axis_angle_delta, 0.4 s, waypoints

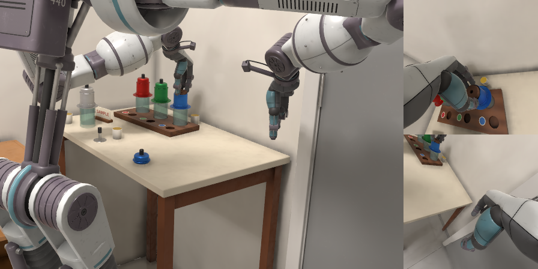R 495 -294 174, 0 0 -100, 96 29 0, 50, tips 21 9 153, 21 106 155, 9 54 93. L 799 218 159, 0 5 -100, -98 -18 -1, 39, tips 21 -25 154, 34 -84 155, 10 -84 155. Base. Camera -803 -813 581, 82 48 -30, 51 -86 4

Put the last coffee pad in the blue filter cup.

right position: 0.0 0.0 0.1; rotation: 0.61 0.16 0.78 0.2; gripper: 5.0; thumb: 0.0 0.0 0.0; index: 0.0 -0.1 0.0; middle: 0.0 0.0 0.0
left rotation: -0.63 -0.09 -0.77 0.9; gripper: 4.4; thumb: 0.0 0.3 0.0; index: 0.0 -0.4 0.0; middle: 0.0 -0.5 0.0
base: 0.0 0.0 0.0
